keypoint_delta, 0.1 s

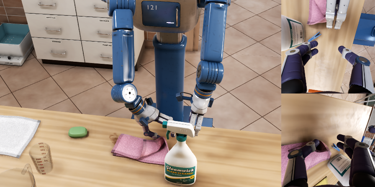R 41 1065 990, 59 80 -11, 78 -61 -13, 46, tips 0 -32 146, 12 31 147, -12 31 147. L 133 998 967, -21 98 -3, 11 6 99, 53, tips 0 36 145, 12 -35 147, -12 -35 146. Camera 1113, -3 66 75, 100 5 0

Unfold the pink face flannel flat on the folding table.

R497497507504498499508488496t500499500i500500500m500500500 L500500500500500505499500496t500501500i500500500m500500500
